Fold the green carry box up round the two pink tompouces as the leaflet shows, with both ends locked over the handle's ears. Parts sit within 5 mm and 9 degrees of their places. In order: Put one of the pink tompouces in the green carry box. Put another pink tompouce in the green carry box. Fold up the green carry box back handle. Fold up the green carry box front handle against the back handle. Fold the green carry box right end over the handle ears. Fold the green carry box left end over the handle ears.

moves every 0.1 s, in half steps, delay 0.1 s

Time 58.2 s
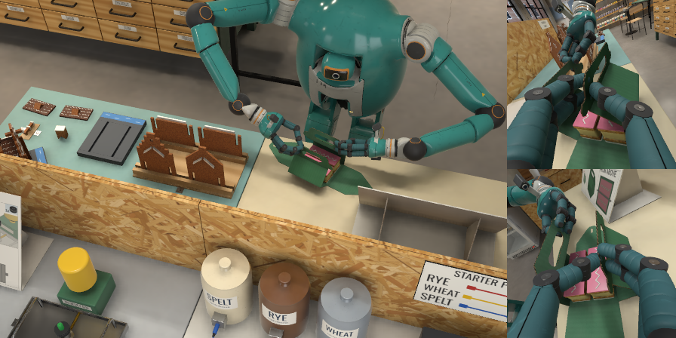C549 R524863595581539456445521419000t500504641i512515645m488522645e445792671 L555864596403512522525539588000t500505646i512490647m488493647e679854616

R493492484479500510500 L514482528535502482500
R494496492490500504500t500511494i500489496m500491497 L513484530528502486500
Rt500509495i500489496m500493497 L510490524516502493500
Rm500493498 L506494514506500497500
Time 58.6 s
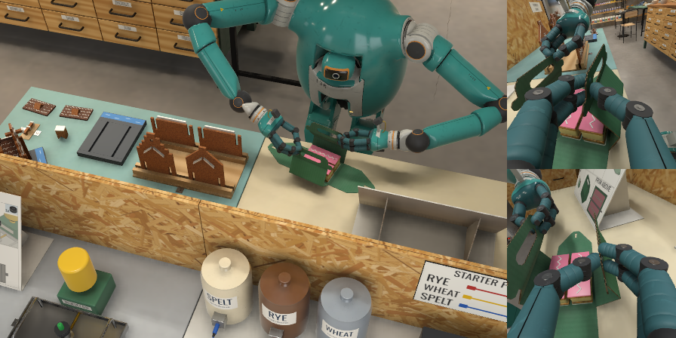C549 R522861593578539451444506417000t500504641i512516645m488520645e443794672 L558861601405518526529517594000t500505646i512491647m488493647e683845614

L503498506501500499500
hold
Lt500477487m500522487
hold
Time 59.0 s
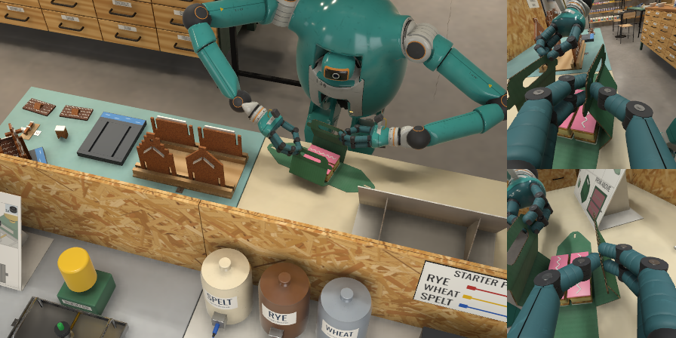C549 R522861593578539451444506417000t500504641i512516645m488521645e443794672 L559861603405519527530515594000t500505646i512491646m488493647e683844614

R503498503501498499500
R507496507506498497500
R510492513514500491500
R513490518523500486500
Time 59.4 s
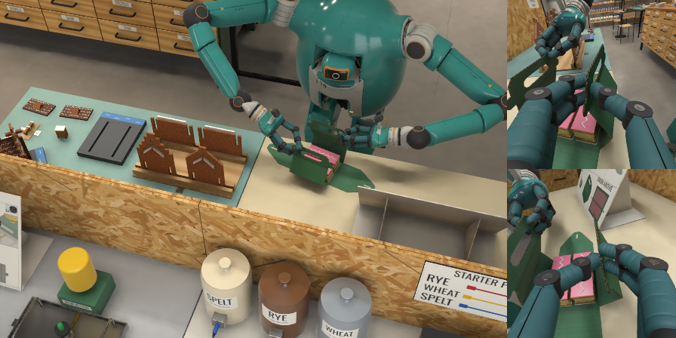C549 R523860594579539453445512417000t500504641i512516645m488521646e444792672 L559861603405518527530516594000t500505646i512491646m488493646e683844614

R513492521530500482500t500510495i500488496m500491497
R511498520537500477500t500512493i500487495m500488496
R510502516541498476500t500514491i500485494m500485495
R509506511544498473500t500516489i500484493m500483494
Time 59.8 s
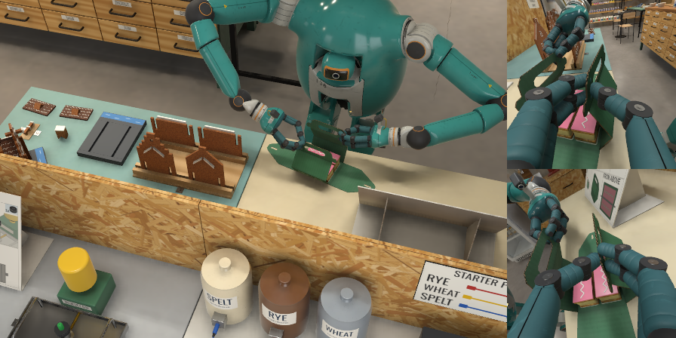C549 R526860598585537462449540424000t500504642i512515645m488523646e448787668 L559861603405518527530516594000t500505646i512491646m488493646e683844614

R504508507544500473500
R501510504542500474500t500517489
R501508501535500479500e520506469
R500506500524500484500
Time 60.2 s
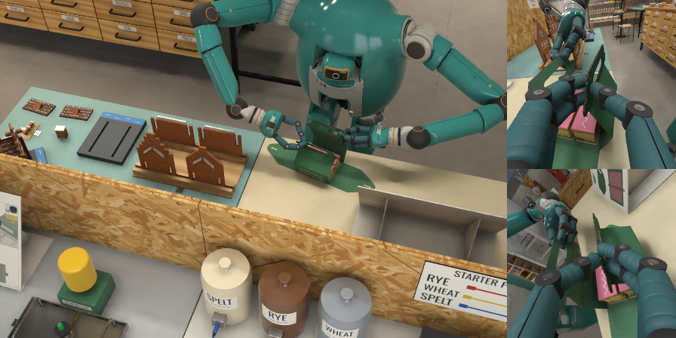C549 R527861600591530472459569441000t500504642i512515645m488522646e452788662 L559861603405519527530516594000t500505646i512491646m488493646e683844614

R500500500507500496500
R500496500489500506500 Lt500478488i500523487
R500492500473500516500
R499490499463500523500
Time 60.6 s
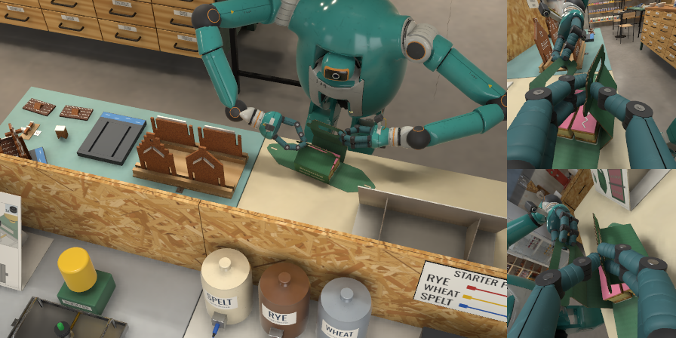C549 R527860600590531470457565437000t500504642i512515645m488522645e451787663 L559861603405519527530516594000t500506646i512491646m488493646e683844614

R497488494460500526500
R496490493462498524500
R496494493470498518500
R496496493480500511500
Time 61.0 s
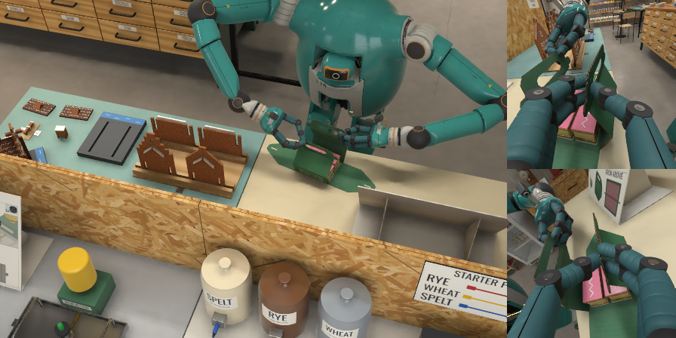C549 R526859598585537462449538423000t500504641i512515645m488521645e448786668 L559861603405518527530516594000t500506646i512491646m488493646e683844614

R499498496489500506500
R499498499i500482492m500485495
hold
hold
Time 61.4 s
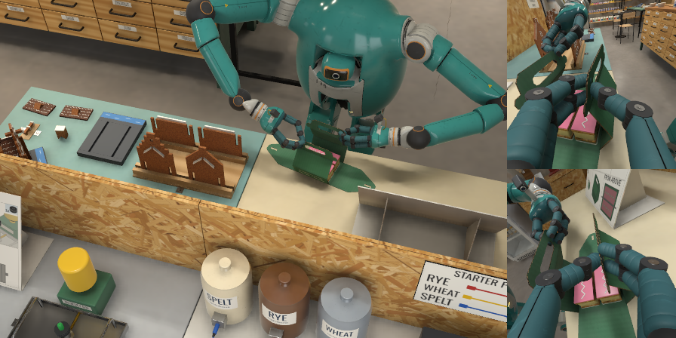C549 R525858597584537460448532421000t500504641i512515645m488521645e447787669 L559861603405518527530516594000t500506646i512492646m488493646e683844614

R500500500501502499500t500513492i500486495m500489497 L500500497t500483492i500518491m500517491
R501498501t500504497i500495498m500496499 L499500496499500501500t500494497i500506497m500506497
R503496506503502497500t500499500i500501500m500501500 L497498492496502501500t500501500i500499500m500499500
R506494506504502496500t500498500i500502500m500502500 L497498492492504503500t500502500i500498500m500498500
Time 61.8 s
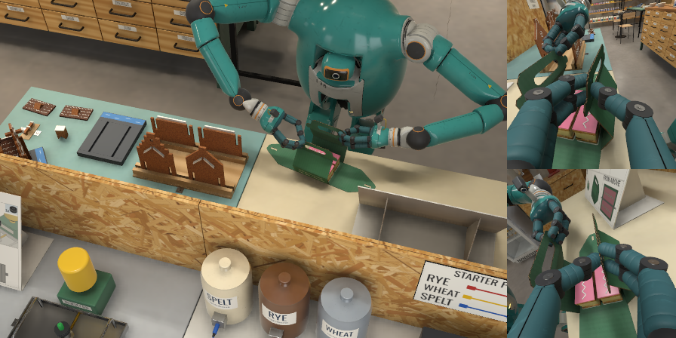C549 R526858598583537459447534422000t500503642i512516646m488522646e447787670 L558861602406518527530517594000t500507647i512490647m488493647e683845614

R506494506507504493500t500497500i500503500m500503500 L497498492487506504500t500503500i500497500m500497500
R506494503510506490500t500496500i500504500m500503500 L496496493483510506500t500504500i500497500m500496500
R504494501510506487500t500479502i500512501m500512500 L494494494477512506500t500514499i500488500m500488500
R501494501510506487500t500468503i500520501m500523500 L496494496476512507500t500523498i500481500m500481500e487502487
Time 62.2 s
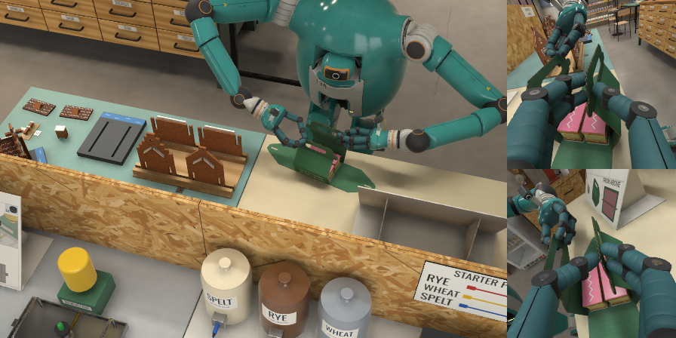C549 R527856599584534458447542427010t500497642i512521646m488528646e446788671 L557860600407519531536530589009t500513647i512486647m488488647e680848613

R500496503513506487500t500464503i500527501m500534498 L496494496477512506500t500531496i500477500m500475500
R503496503511508489500t500471501i500520500m500524499 L496494496477512506500t500537495i500473500m500474500
R504498504510508487500i500510500m500511500 L494492494476512507500t500535495i500475500m500475500
R503500506510506487500t500491500m500499501 L493492493476512507500t500515500i500484499
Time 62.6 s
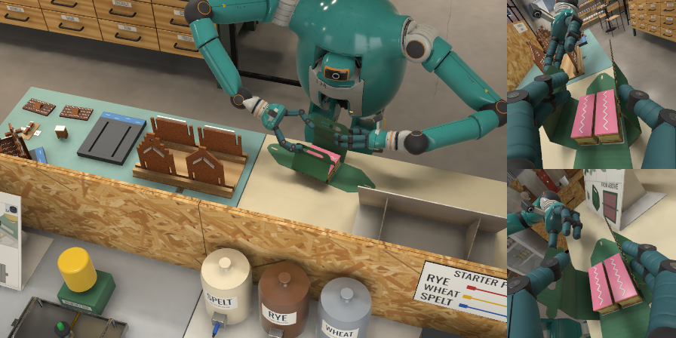C549 R527855599585530456447553433074t500460645i512546647m488557646e445789672 L557858600409520536541546578077t500552642i512457647m488460647e678848610

R503500506510506487500m500494501 L493492493477512506500t500500502i500493499
R504498504510508487500i500498500 L493494493477514506500t500492503
R503498503511508489500i500497500m500494500 L493494493476514507500t500492503
R501498504511506489500 L493492496476512507500
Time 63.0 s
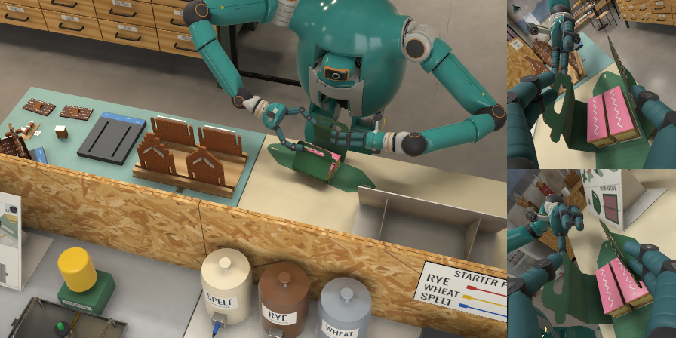C549 R528855600585526454449562441075t500456645i512544647m488553647e444792673 L555857598412522541546561565085t500552645i512450647m488450647e674850607

R501500504510506487500m500496500 L493492496477512506500t500496502
R503500503510508487500 L493492496477512506500
R503498503510506490500 L494492497476512507500
R501498504507504493500 L494490497476512507500
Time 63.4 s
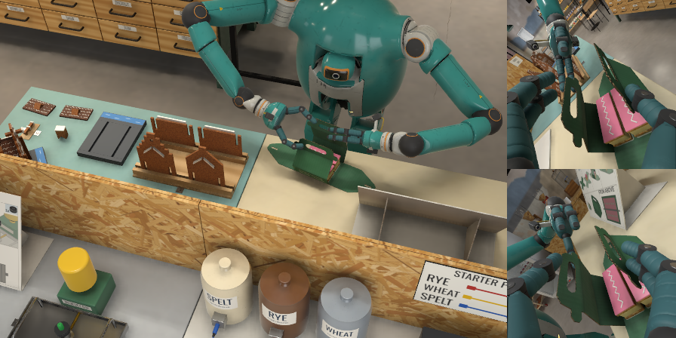C549 R528855601584522451452571448073t500456645i512543647m488550646e443794674 L554855598415526545548573549083t500550646i512450646m488450647e670851604

R503500506504502496500m500499500 L494492497479512507500t500499500
R503500506 L493492499482510504500t500500499
R504500504 L493494496486508503500
R504500504m500500501 L494494494
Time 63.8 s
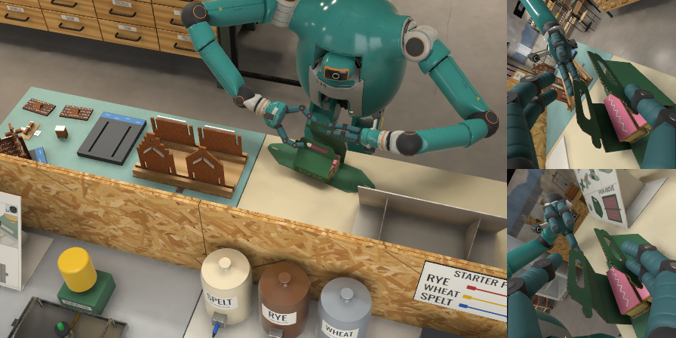C549 R529855602584521451453573450073t500456645i512543647m488550646e442794675 L552853597417529548548581534083t500550646i512450646m488450647e667851602

R503502506 L496496493
R503502506 L496496493t500501500
L494496492
R503502503m500500499 L494496492
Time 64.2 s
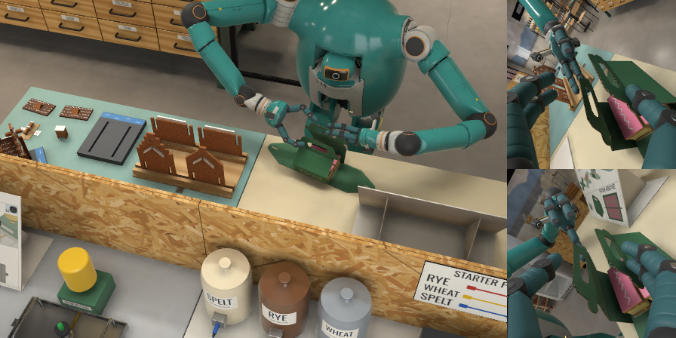C549 R530855603584521451453572450073t500456645i512543647m488551647e442795675 L551853595417529548548581534084t500551646i512450646m488450647e665851601

L494498492
L496498493
L497498494
hold
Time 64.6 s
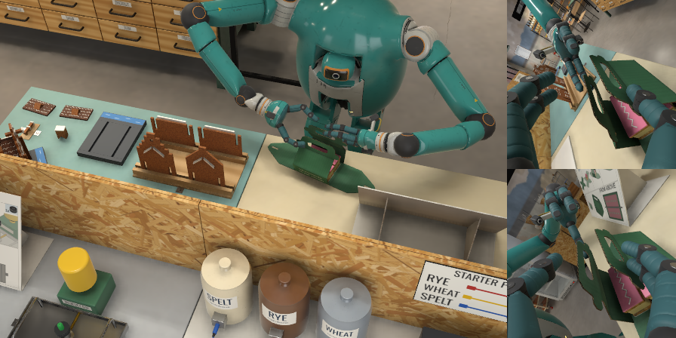C549 R530855603584521451453572450074t500456645i512543647m488551646e442795675 L551852594417529548548581534084t500551646i512450646m488450647e664851600

L499500499
hold
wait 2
Rm500500501 L499504499506498494500t500491500i500509500m500508500
L499510496513494484500t500487500i500512500m500511500
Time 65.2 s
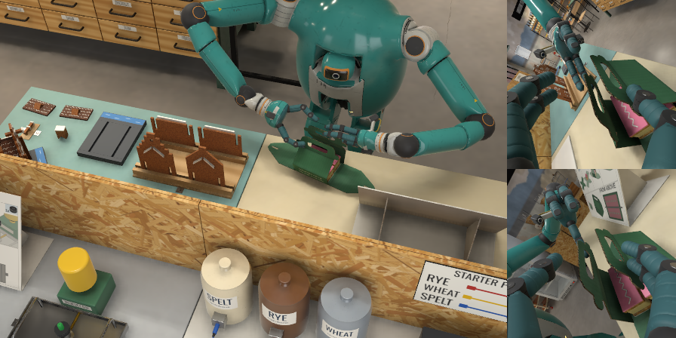C549 R530855603584521451453572450074t500456645i512543647m488551646e442795675 L550852594417529548548581534084t500551646i512450646m488450647e664851599

L499516493521490473500i500512500m500511500e503468486
L499520490528488466500i500512500m500512500e499462482
L499522490530486465500t500501500i500512500m500512500e496466482
Rm500499500 L500522492530486465500t500504500i500512500m500512500
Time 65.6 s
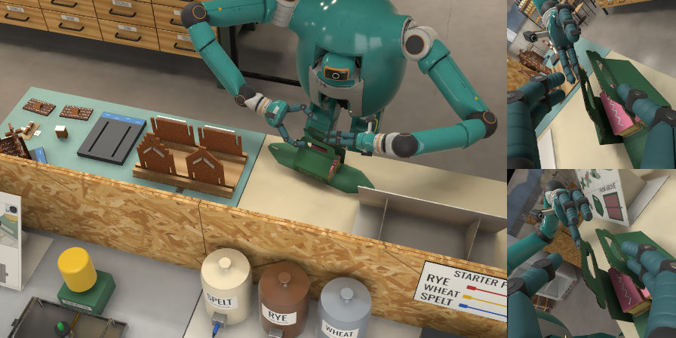C549 R530855603584521451453572450074t500456645i512543647m488552647e442795675 L550856592421538548560562551059t500539646i512464647m488463647e663844596

L500520494527484467500t500497500i500501500m500501500
L503516497523482469500t500487498i500503499m500503498
Rm500499499 L506516500521482470500t500477495i500508497m500509497
R500500500499502499500 L506514500520482472500t500474493i500515496m500515496
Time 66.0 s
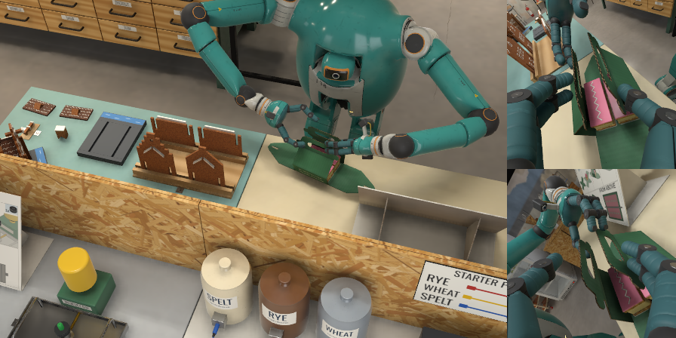C549 R530855603584521451453572450074t500456645i512543647m488552647e442795675 L550860591425547546564535568047t500535645i512471646m488470646e663838593

R499498499494504500500 L504516499518482473500
R497498497489506503500m500499500 L504514499517482475500t500483495i500516496m500517496
R497494494479512504500m500497500 L503510500513486482500t500494500i500510499m500511498
R497494492470518507500m500495500e480554528 L504506501507488490500t500502504i500503502m500504501
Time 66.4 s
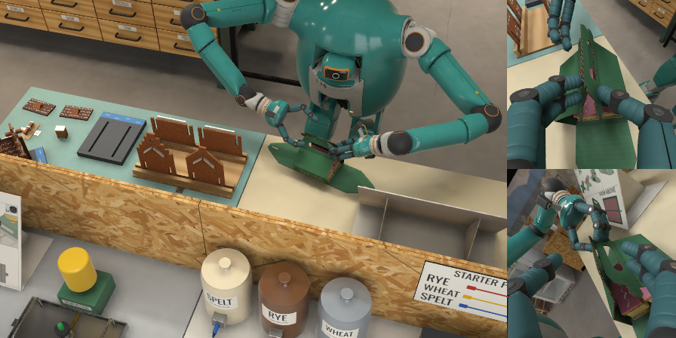C549 R530854602582518445449567446073t500456645i512543647m488550646e439800678 L551864591429556543558512580007t500511639i512489642m488486643e663834592

R496494490466522509500m500493500e482558527 L504506501504490496500t500508505i500496503m500499502
R496492490463522511500 L504506501503490497500i500496503
R497492489463522514500 L503504500503492497500t500504503m500500501
R496490487465522516500 L503502500500494497500m500500501
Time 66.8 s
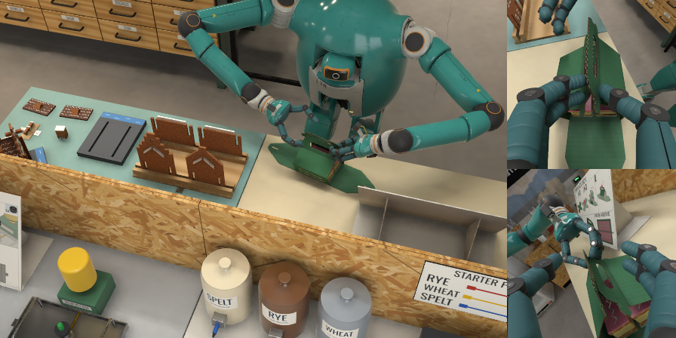C549 R529853600572509432438551441070t500456645i512543647m488544646e437811682 L552865591428557540553509584016t500518644i512486645m488484645e665833593

R496492487470524524500 Lt500499500
R497490486475528531500e513480470
R500488486477528537500e518468459
R497492486482528538500e521470456 Lt500500501
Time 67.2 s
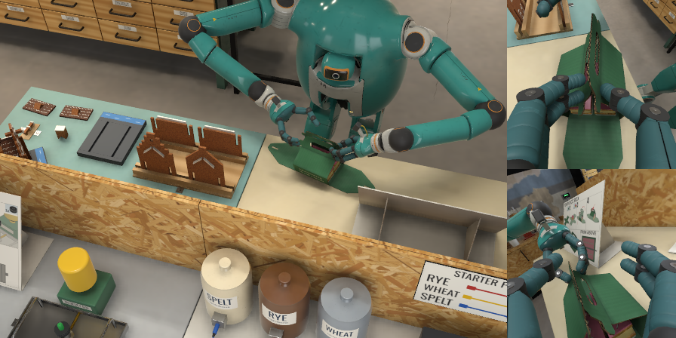C549 R528850597558505419420525445069t500456645i512543647m488543646e439808676 L552865591427557538552508585017t500518645i512485646m488484646e666832593

R496504487486524531500e521486459
R496514487489518525500e518502465 Lt500501500
R494526489493510516500e511516475 Li500500501
R494536492e506526486
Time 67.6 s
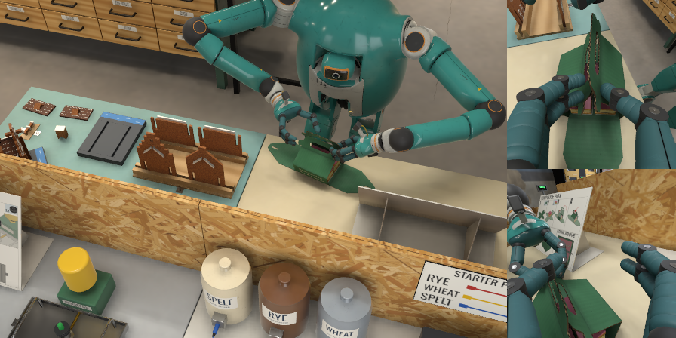C549 R527852594544507410410501456069t500456645i512543647m488543646e443808669 L553865591428557538552508585018t500519645i512485646m488484646e666832593

R497532494
R497526497500502500500 Lt500499500
R500520500
R500514500500500500500
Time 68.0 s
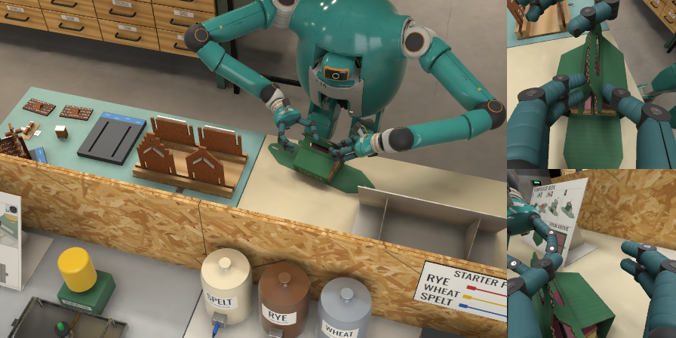C549 R526858593542507410409500458069t500456645i512543647m488543646e443812668 L552865591428557538552508585019t500520645i512485647m488484646e666832593

R499508499 Lt500499500
Rt500499500
hold
hold
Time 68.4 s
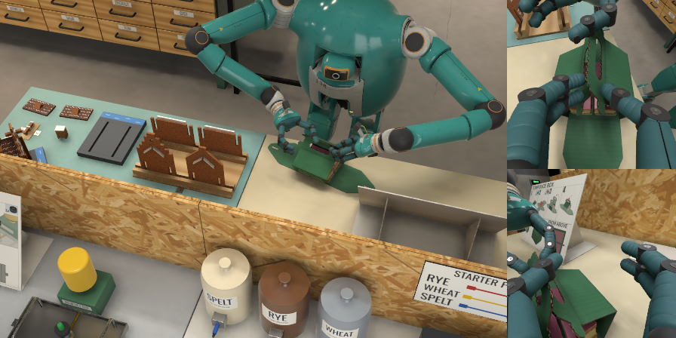C549 R526859593542507410409500458069t500456645i512543647m488543646e443813668 L552865591428557538552508585018t500520645i512485647m488484646e666832593

R500494500
R501484499 L500502500503498500500t500500499m500501500
R500476497 L500504500t500502500i500498500m500498500
R499472496 L500508500501498499500t500504500i500497500m500497500
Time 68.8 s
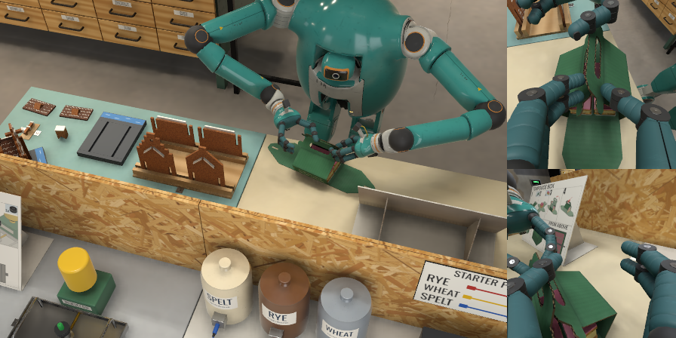C549 R526857593542507410409500458070t500456645i512543647m488543646e443811668 L552865591427557538551507586019t500520645i512485647m488484646e666833593

R499478496 L499508501501498499500t500505500i500495500m500495500
R500488497 L499506501t500509500i500489500m500491500
L500506500503498500500t500517500i500483500m500482500
R500500500 L500506500504498499500t500517500i500486500m500481500
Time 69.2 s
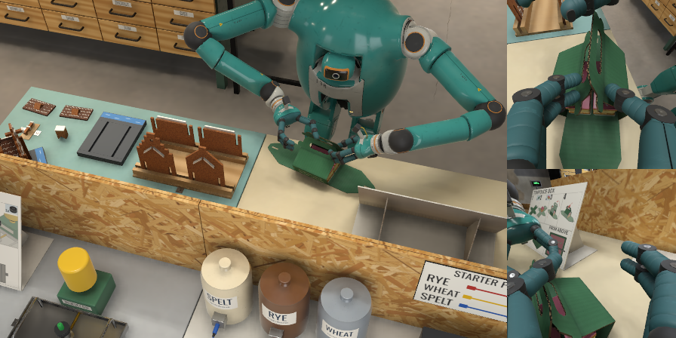C549 R526854592542507410409500457070t500456645i512543647m488543646e443809669 L552867591427557538550506586038t500529645i512475647m488474646e666833594

R500508500 L500506500t500515500m500484499
R500516500 L499506499501498499500m500490499
R500522500 L499506499501498499500t500503500i500502500m500497500
R500526500 L500504500501498499500t500489499i500508499m500509500
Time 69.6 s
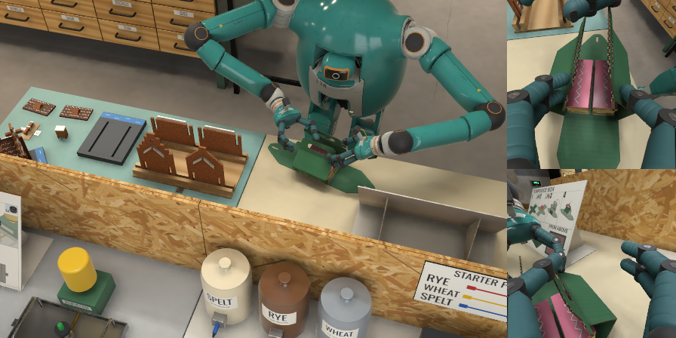C549 R526856592542507410409500458070t500456645i512543647m488543646e443811668 L552868591427557538549504587064t500544645i512467647m488458646e666834593

R500528500 Lt500477497i500515497m500518499
R500526500 Lt500469493i500520494m500525496
R501522501 Lt500480495i500513496m500517496
R500516500 Lt500490498i500510498m500512498
